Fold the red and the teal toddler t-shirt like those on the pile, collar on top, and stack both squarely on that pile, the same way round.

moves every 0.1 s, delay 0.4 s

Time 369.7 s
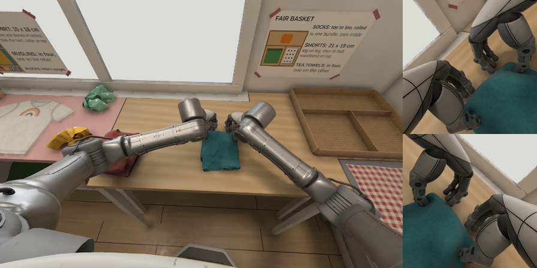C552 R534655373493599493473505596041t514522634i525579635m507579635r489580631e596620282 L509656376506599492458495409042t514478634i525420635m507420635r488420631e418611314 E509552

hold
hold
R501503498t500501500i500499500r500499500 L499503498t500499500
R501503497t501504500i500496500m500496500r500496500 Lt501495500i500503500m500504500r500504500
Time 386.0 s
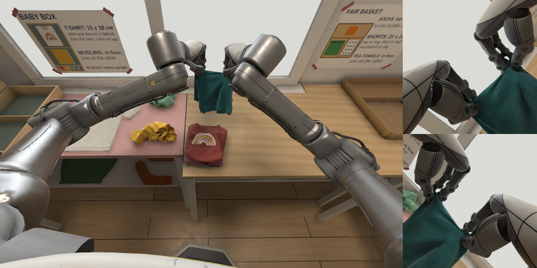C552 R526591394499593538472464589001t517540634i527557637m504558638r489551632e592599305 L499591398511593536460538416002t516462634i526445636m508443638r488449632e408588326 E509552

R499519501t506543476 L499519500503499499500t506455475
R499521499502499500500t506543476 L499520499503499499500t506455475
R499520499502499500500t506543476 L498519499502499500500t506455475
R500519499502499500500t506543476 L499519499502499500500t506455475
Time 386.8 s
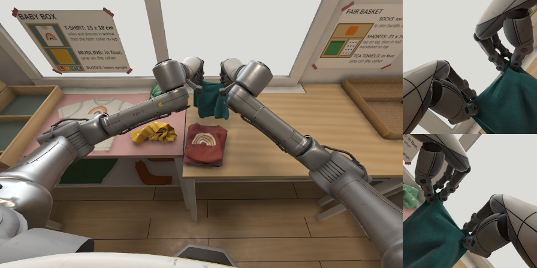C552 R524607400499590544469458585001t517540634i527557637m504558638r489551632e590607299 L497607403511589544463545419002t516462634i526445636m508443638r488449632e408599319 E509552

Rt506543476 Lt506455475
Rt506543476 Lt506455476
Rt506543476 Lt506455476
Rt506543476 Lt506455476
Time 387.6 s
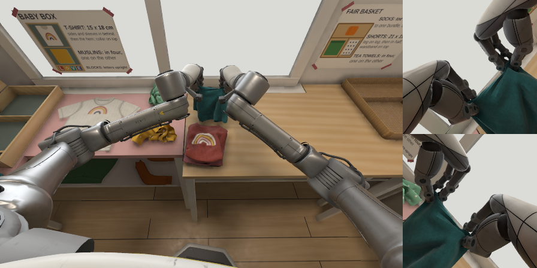C552 R524612401498589546468456584001t517540634i527557637m504558638r489551632e590610297 L497612403511588545464546419002t516462634i526445636m508443638r488449632e408602316 E509552

Rt506543476 Lt506455476
Rt506543476 Lt506455475
R501499498t506543476 Lt506455475
R501500496t506543476 L500500497t506455476
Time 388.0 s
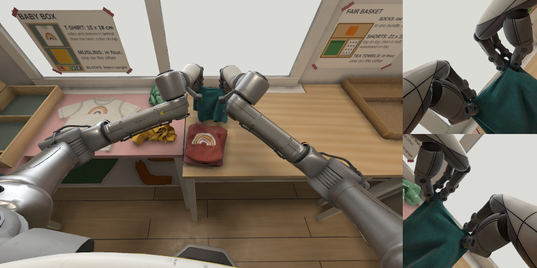C552 R524612401498589546468456584001t517540634i527557637m504558638r489551632e590610297 L497612403511588545464546419002t516462634i526445636m508443638r488449632e408602316 E509552

R500502494t506543476 L500502494t506455476
R499503491t506543476 L499503491t506455476
R499504487t506543476 L498504487t506455475
R499503484501500500500t506543476 L498503484t506455475
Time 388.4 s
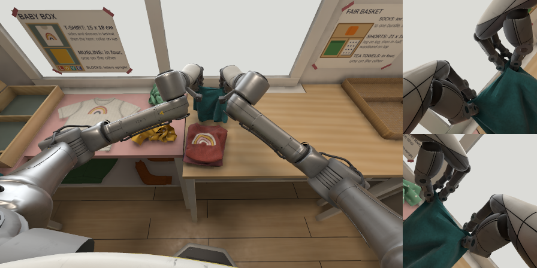C552 R524612401498589546468456584001t517540634i527557637m504558638r489551632e590610297 L497612403511588545464546419002t516462634i526445636m508443638r488449632e408602316 E509552

R498501482t506543476 L498502482501500500500t506455476
R498501482501500500500t506543476e505504492 L498500482t506455476
R498500482t506543476e505504493 L498500482t506455476
R499500481t506543476 L498499481501500500500t506455475
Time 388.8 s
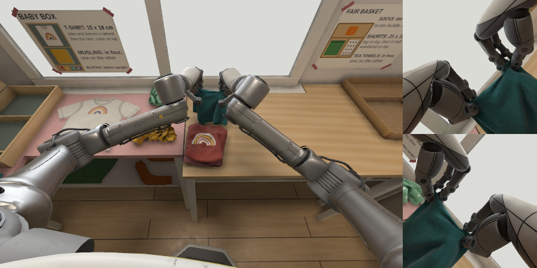C552 R524614397498589546468456584001t517540634i527557637m504558638r489551632e590612294 L496614400511588545464546419002t516462634i526445636m508443638r488449632e407604314 E509552

R498499481501500500500t506543476 L498500481t506455475
R498498481t506543476i490471485 L498498482501500500500t506455476
R498499481501500499500t506543476 L498498482501500500500t506455476
R498498482t506543476 L498498481t506455476e494502493
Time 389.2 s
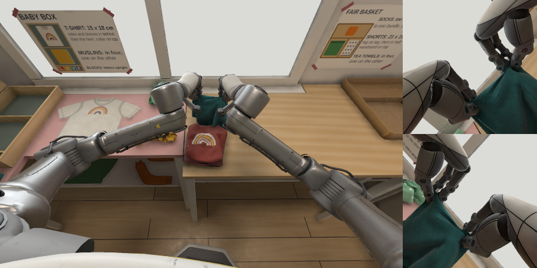C552 R523615390498588547468455583001t517540634i527557637m504558638r489551632e592616291 L495615392512588546464547420002t516462634i526445636m508443638r488449632e404607310 E509552

R498499482501500500500t506543476 L498499481501500500500t506455476e494502494
R498499481t506543476 L497500481501500501500t506455476
R498500481t506543476 L497500482501500501500t506455476
R498500483501500500500t506543477 L498500483501500500500t506455476
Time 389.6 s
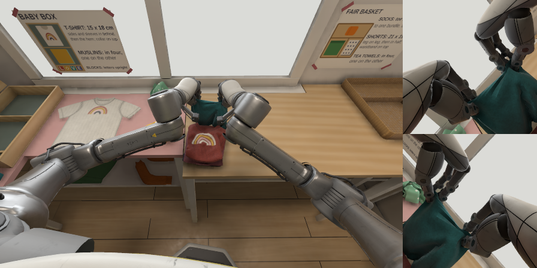C552 R522614382499587549468453583001t517540634i527557637m504558638r489551632e593619286 L494614385512587548464548420002t516462634i526445636m508443638r488449632e402610306 E509552

R498501484t506543477 L498501483t506455476
R499501486t506542477 L499500486501501500500t506455476
R499500490t506542476 L499500490t506455476
R500500494t506543476 L500500494t506455476
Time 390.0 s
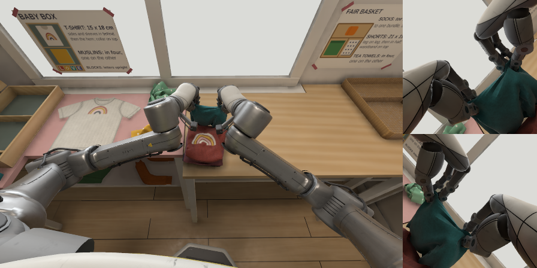C552 R521614374499587550468453582001t517541634i527557637m504558638r489551632e593622282 L493614377511586549464550421002t516462634i526445636m508443638r488449632e400612303 E509552

Rt506543476 Lt506455476
Rt506543476 Lt506455476
Rt506542476 Lt506455476
Rt506542476 Lt506455476
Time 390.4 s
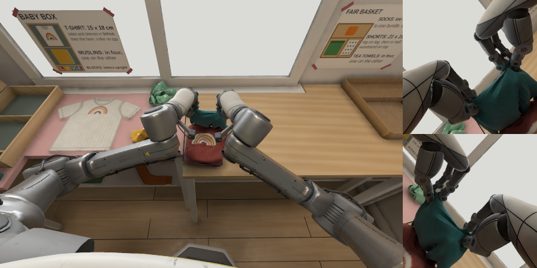C552 R520615369499586550468452582001t517541634i527558637m504559638r489551632e593624279 L493615372512586550464551422002t516462634i526445636m508443638r488449632e399614300 E509552

Rt506543476 Lt506455476
Rt506543476 Lt506455476
R501499498t506543476 Lt506455476
Rt506542476 Lt506455476
R501499499t506542476 Lt506455476
Rt506542476 Lt506455476
Rt506543476 Lt506455476
R501499498t506543476 L500499498t506455476
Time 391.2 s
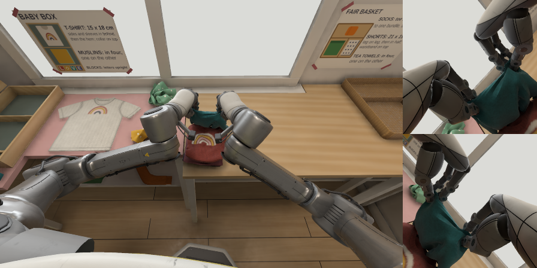C552 R520615368499586550468452582001t517541634i527558637m504559638r489551632e593625279 L493615371512586550464550422002t516462634i526445636m508443638r488449632e399614299 E509552

R500500495501500500500t506542476 L499500495t506455476
R500501492t506542476 L499501492t506455476
R499502488t506542476 L499502488501500500500t506455476
R499503485t506542476e503503493 L498504485t506455476
R498504484501500500500t506542476 L498505484t506455476
R498506484t506542476 L498506484501500500500t506455476e496504490
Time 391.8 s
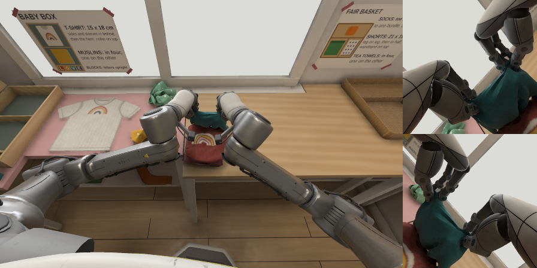C552 R520615367499586551468452582001t517541634i527558637m504559638r489551632e593625278 L492615370512586550464550422002t516462634i526445636m508443638r488449632e398614299 E509552

R498506484t506542476 L498506484t506455476e496504489
R498507484501499500500t506542476 L498507484501500500500t506455476e497505488
R499508484t506542476 L499508484501500500500t506455476
R499509485501500499500t506542476 L499508485501500500500t506455476
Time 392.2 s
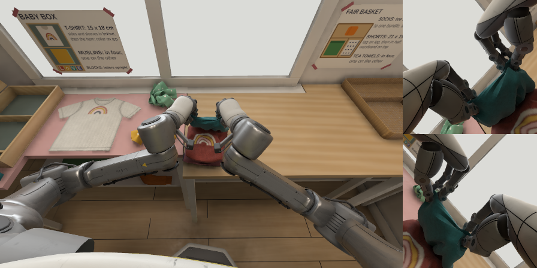C552 R519617362499586552468451581001t517541634i527558637m504559638r489551632e594627274 L492617364512585551464551422002t516462634i526445636m508443638r488449632e397617295 E509552

R499510485502500499500t506542476 L498509485501500500500t506455476
R498510485t506542476 L498510485502500500500t506455476
R498510486501500500500t506542476 L498510486t506455476
R499511486501500500500t506542476 L498511487501500500500t506455476
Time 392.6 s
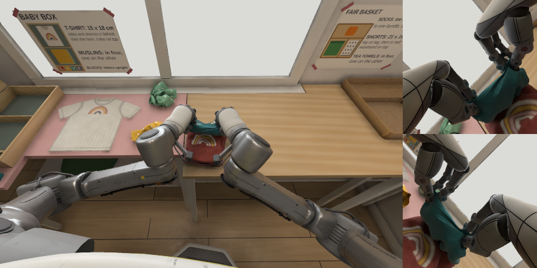C552 R518621355499585553468450580001t517541634i527558637m504559638r489551632e594630268 L491621358512585552464553423002t516462634i526445636m508443638r488449632e396619289 E509552

R499512487502500500500t506542476 L498512487501500500500t506455476
R499511488t506542476 L499512487502500500500t506455476e495503487
R499511488t506542476 L499511488t506455476e495502488
R499510490501500500500t506542476 L499510491t506455476
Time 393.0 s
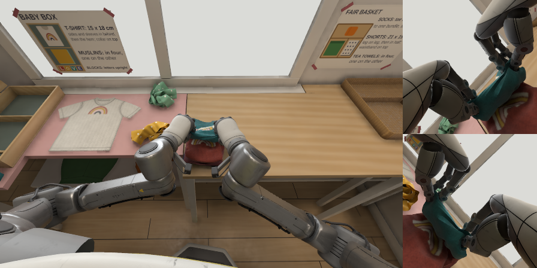C552 R518626350499584554467448579001t517541634i527558637m504559638r489551632e594633261 L490626352512584554464554424002t516462634i526445636m508443638r488449632e395623282 E509552

R500508492t506542476 L499508493t506455476
R501505495t506542476 L499505495501501500500t506455476
R501503497t506542476 L500502497t506455476
Rt506542476e503499502 L500500498t506455476
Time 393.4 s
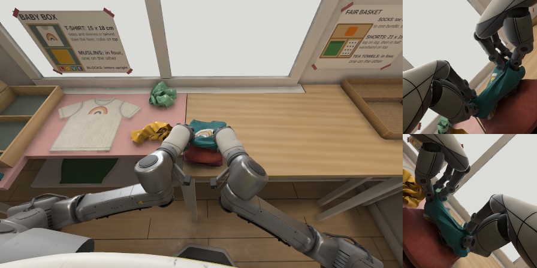C552 R517631345499583556468447578001t517541634i527558637m504559638r489551632e594636254 L489631347512582555464556425002t516462634i526445636m508443638r488449632e393625276 E509552

Rt506542476 Lt506455476
Rt506542476 Lt506455476
Rt506542476 Lt506455476
Rt506542476 Lt506455476
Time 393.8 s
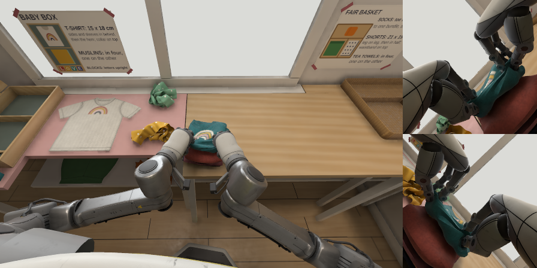C552 R517633343499583556468446578001t517541634i527558637m504559638r489551632e594637251 L489633346512582556464556425002t516462634i526445636m508443638r488449632e393625273 E509552

Rt506542476 Lt506455476
Rt506542476 Lt506455476
R500501498t506542476 L500500498t506455476
R500502496t506542476 L500502496t506455476
R500503495501500500500t506542476 L500504495t506455476
R500504495t506542476 L500504495501500500500t506455476
R500505494501501500500t506542476 L499505495t506455476
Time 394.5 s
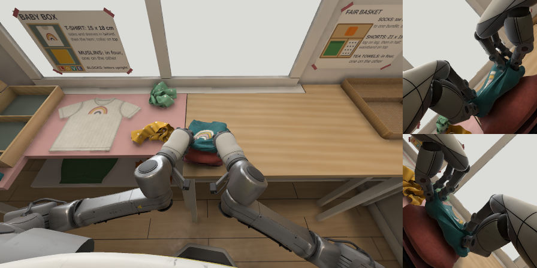C552 R517633343499583556468446578001t517541634i527558637m504559638r489551632e595636251 L489633346512582556464556425002t516462634i526445636m508443638r488449632e392625273 E509552

R500505494t506542476 L499505495501500500500t506455476
R500504494501500500500t506542476 L499505494501501500500t506455476
R500504495t506542476 L500504495t506455476
R500503496t506542476 L500502497t506455476
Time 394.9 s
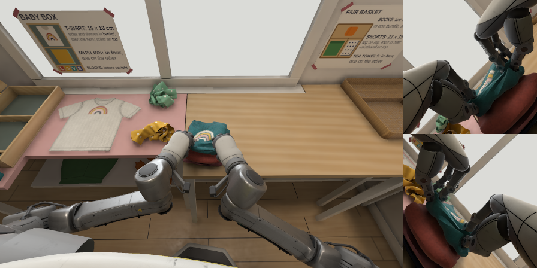C552 R517635342500582557468446578001t517541634i527558637m504559638r489551632e594637249 L489635344512582556464557426002t516462634i526445636m508443638r488449632e392626271 E509552

Rt506542476 L500501498t506455476
Rt506542476 Lt506455476
Rt506542476 Lt506455476
Rt506542476 Lt506455476
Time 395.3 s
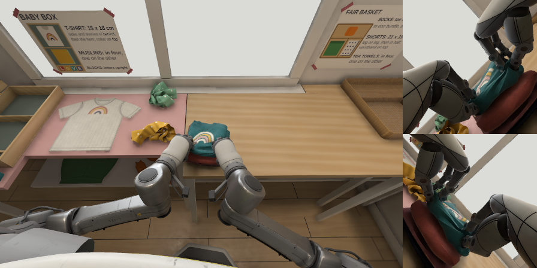C552 R516637340500582558468445577001t517541634i527558637m504559638r489551632e594638246 L489637343513581557463557427002t516462634i526445636m508443638r488449632e392626268 E509552

Rt506542476 Lt506455476
Rt506542476 Lt506455476
Rt506542476 Lt506455476
Rt506542476 Lt506455476
Rt506542476 Lt506455476
Rt506542476 Lt506455476
Rt506542476 Lt506455476
Rt506542476 Lt506455476
Rt506542476 Lt506455476
Rt506542476 Lt506455476
Rt506542476 Lt506455476
Rt506542476 Lt506455476
Rt506542476 Lt506455476
Rt506542476 Lt506455476
Rt506542476 Lt506455476
Rt506542476 Lt506455476
Rt506542476 Lt506455476
Rt506542476 Lt506455476
Rt506542476 Lt506455476
Rt506542476 Lt506455476
Rt506542476 Lt506455476
Rt506542476 Lt506455476
Rt506542476 Lt506455476
Rt506542476 Lt506455476
Rt506542476 Lt506455476
Rt506542476 Lt506455476
Rt506542476 Lt506455476
Rt506542476 Lt506455476
Rt506542476 Lt506455476
Rt506542476 Lt506455476
Rt506542476 Lt506455476
Rt506542476 Lt506455476
Rt506542476 Lt506455476
Rt506542476 Lt506455476
Rt506542476 Lt506455476
Rt506542476 Lt506455476
Rt506542476 Lt506455476
Rt506542478 Lt506456477
Rt504533484i493477490m501487492r500505500 L500499498t504464483i493520490m498513492r500496500
R501498498t500509495i497499498m502503497r500515501 L500498498t500488495i498500498m499495498r500484501
R501497498t498488500i500515500m502514499r500526502 L500497498t498510500i499484500m499489497r500479501
R500497498t497483500i499518498m501515498r500518500 L500497498t498515500i499480500m500483498r500480500
R500497498t497480501i499518497m501516498r500509498 L500497498t497518500i498481498m500483498r500488499
R500497498t498490500i499509498m500507499r500503498 L500497498t499509500i498491499m500490500
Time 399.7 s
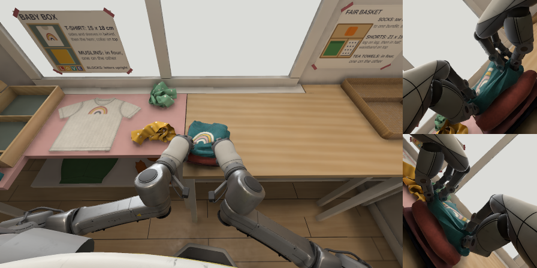C552 R516637340500582558468445577001t517541634i527558637m504559638r489552632e594638245 L489637342513581557463557426002t516462634i527444636m507443638r488448632e391626267 E509552

R500497498t500498500i500501500 L500497498t500502500i499498499m500498500
R500497498m500499501r500502500 L500497498
R500497498 Lt500498500i501501500
R500498498 L500497498
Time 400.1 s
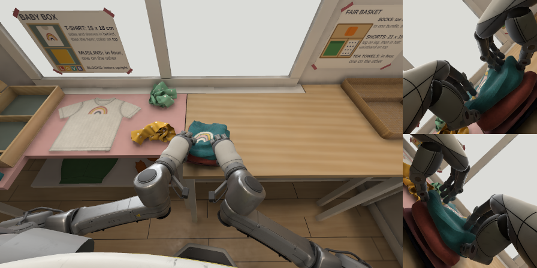C552 R516636339500582558468445577032t515526634i525576635m506575635r489575632e594638245 L489636342513581557463557427033t515474634i526425636m507425635r488425632e391626268 E509552

R500498496 L500497495
R500497492 L499497493
R500496489 L498496490e497498498
R501494488499500500500 L497494489
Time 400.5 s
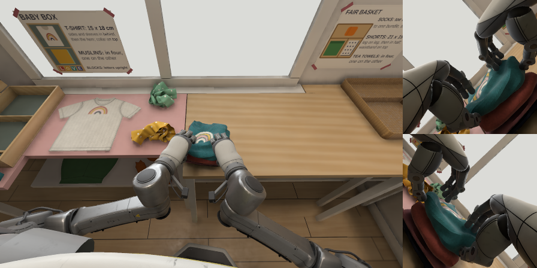C552 R516635339500582558468445577037t514524634i525577635m506577635r489577631e594638246 L489636342513581557463557426037t514476634i525423635m507423635r488423631e391626268 E509552

R503492490 L496492491499500500500
R504491493499500500500e504498503 L495490494
R508488499497501500500e506496510 L493488501497500500500
R512484504495501500500e506495516 L490485507495500501500
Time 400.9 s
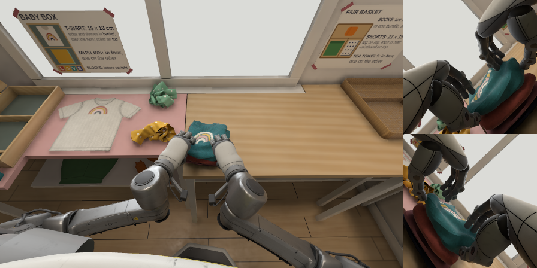C552 R516634336500582558468445577036t514524634i525577635m507577635r489577631e594638244 L488634339513581557463557427036t514475634i525423635m507423635r488423631e390626266 E509552

R516482509494500501500e508493520 L487482513494500501500
R520480513494500501500e511490524 L485480518494500501500
R521479515494501501500e512487528 L486479522494501501500
R520479517493501501500e512485530 L487480523493501501500
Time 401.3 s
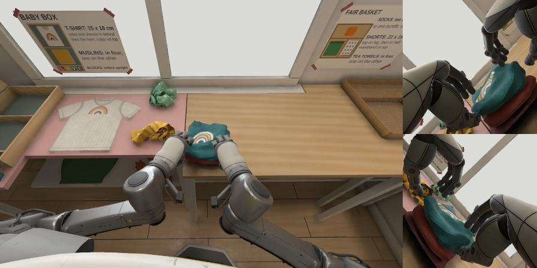C552 R518631334500583556469447579036t514524634i525577635m507577635r489577631e595638245 L485631337513583555464555425036t514475634i525423635m507423635r488423631e388624267 E509552

R521481521492501500500 L487480526492500501500
R522481525492501500500 L487481530492500501500
R521481527492501501500 L488482532493501501500
R520483526493501501500 L489482531493501501500e491465527
